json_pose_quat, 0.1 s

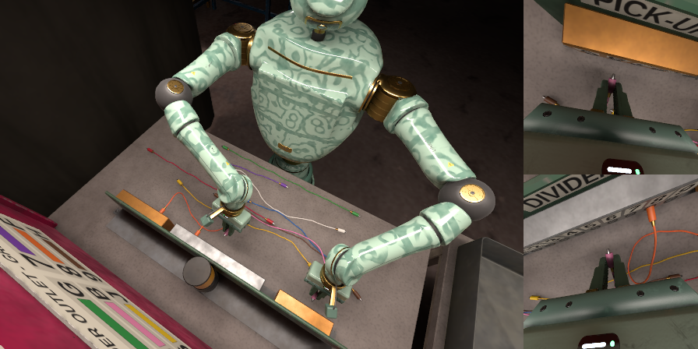R 520 -10 96, 25 -2 -97, -11 -99 -1, 12. L 541 312 69, 25 -1 -97, -1 -100 0, 11. Base. Camera 692 181 842, -47 -23 -85, -50 86 4
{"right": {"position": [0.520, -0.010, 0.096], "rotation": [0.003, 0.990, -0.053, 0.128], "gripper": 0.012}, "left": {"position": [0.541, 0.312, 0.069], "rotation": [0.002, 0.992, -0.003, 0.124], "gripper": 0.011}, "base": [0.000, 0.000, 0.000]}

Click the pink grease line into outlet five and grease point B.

{"right": {"position": [0.535, 0.001, 0.076], "rotation": [-0.005, 0.992, -0.008, 0.129], "gripper": 0.000}, "left": {"position": [0.543, 0.313, 0.062], "rotation": [0.003, 0.992, -0.002, 0.125], "gripper": 0.000}}
